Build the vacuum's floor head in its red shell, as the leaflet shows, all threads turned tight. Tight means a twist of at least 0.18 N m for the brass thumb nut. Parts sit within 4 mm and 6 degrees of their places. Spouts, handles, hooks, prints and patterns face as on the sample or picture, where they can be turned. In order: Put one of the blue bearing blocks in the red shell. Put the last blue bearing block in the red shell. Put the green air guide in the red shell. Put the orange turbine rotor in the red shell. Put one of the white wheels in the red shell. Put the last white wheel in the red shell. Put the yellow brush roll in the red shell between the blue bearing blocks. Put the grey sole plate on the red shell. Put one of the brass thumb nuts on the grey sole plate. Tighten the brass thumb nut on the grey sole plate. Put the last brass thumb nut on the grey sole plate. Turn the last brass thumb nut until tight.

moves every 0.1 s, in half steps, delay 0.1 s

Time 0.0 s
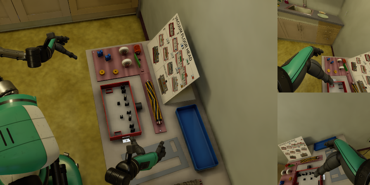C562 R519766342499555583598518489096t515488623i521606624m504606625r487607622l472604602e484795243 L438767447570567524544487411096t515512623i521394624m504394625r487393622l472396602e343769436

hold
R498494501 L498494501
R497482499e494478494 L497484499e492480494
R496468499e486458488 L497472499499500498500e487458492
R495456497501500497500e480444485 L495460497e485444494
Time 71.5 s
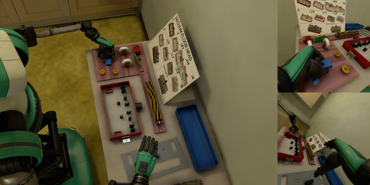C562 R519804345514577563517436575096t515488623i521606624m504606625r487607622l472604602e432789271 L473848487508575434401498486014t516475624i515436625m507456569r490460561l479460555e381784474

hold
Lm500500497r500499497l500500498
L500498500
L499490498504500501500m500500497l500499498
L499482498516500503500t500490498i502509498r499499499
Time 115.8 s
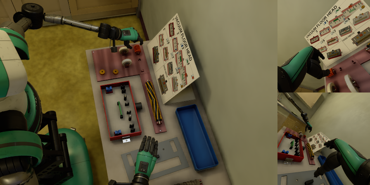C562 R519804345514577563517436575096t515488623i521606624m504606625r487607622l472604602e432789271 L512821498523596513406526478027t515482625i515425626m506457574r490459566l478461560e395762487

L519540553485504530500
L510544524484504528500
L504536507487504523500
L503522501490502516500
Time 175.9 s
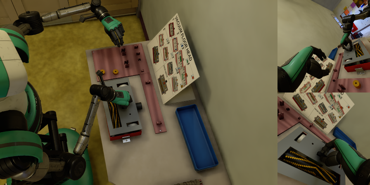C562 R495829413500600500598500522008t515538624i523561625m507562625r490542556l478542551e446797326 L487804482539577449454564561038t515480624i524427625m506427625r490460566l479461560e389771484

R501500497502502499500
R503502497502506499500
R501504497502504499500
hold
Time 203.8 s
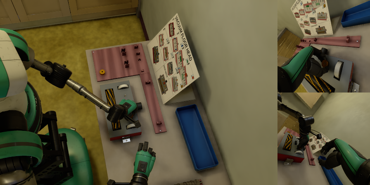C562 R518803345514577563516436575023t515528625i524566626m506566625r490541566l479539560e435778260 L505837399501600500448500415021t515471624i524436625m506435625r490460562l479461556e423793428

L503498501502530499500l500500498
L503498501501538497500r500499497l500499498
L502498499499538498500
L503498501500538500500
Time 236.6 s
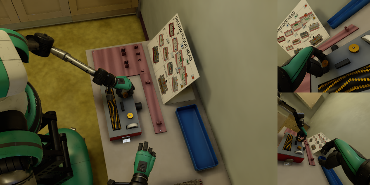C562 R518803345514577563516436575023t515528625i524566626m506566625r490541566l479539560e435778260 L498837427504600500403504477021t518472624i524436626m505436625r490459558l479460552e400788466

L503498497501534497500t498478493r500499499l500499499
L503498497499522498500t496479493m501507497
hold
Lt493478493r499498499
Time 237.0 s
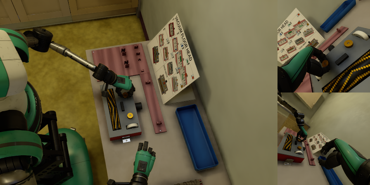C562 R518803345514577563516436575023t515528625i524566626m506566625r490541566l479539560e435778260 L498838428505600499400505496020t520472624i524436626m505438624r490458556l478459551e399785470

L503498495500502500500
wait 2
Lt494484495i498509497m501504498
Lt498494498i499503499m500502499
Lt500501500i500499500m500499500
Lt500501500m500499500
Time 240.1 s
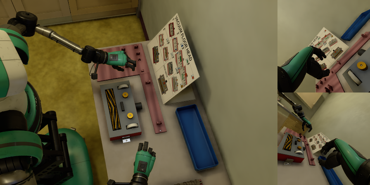C562 R518803345514577563516436575023t515528625i524566626m506566625r490541566l479539560e435777260 L500811454548586518412548507042t515482624i524425626m506425625r490460566l479461559e379771484

L502486563509502482500e473484509
L502490539505500490500e487488506
hold
hold
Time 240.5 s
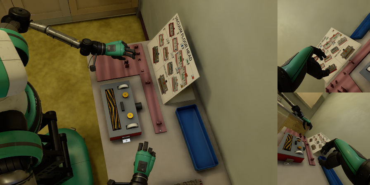C562 R518803345514577563516436575023t515528625i524566626m506566625r490541566l479539560e435778260 L501809464557579521418556511042t515482624i524425626m506425625r490460566l479461559e375768485

L499500498500500500500
hold
hold
hold
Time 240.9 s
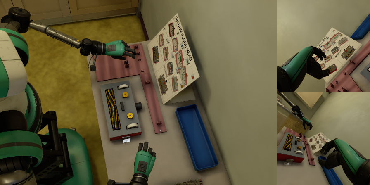C562 R518803345514577563516436575023t515528625i524566626m506566625r490541566l479539560e435778260 L501808464558579521418557511042t515482624i524425626m506425625r490460566l479461559e375768485

hold
hold
hold
hold
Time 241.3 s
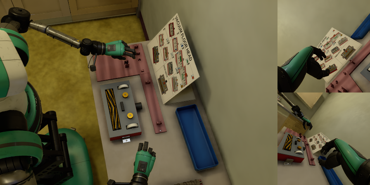C562 R518803345514577563516436575023t515528625i524566626m506566625r490541566l479539560e435778260 L501808464558579521418557511042t515482624i524425626m506425625r490460566l479461559e375768485

hold
hold
hold
hold
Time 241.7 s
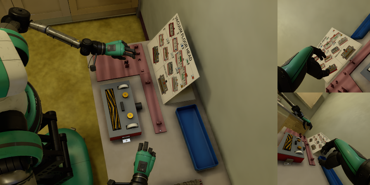C562 R518803345514577563516436575023t515528625i524566626m506566625r490541566l479539560e435778260 L501808464558579521418557511042t515482624i524425626m506425625r490460566l479461559e375768485

done
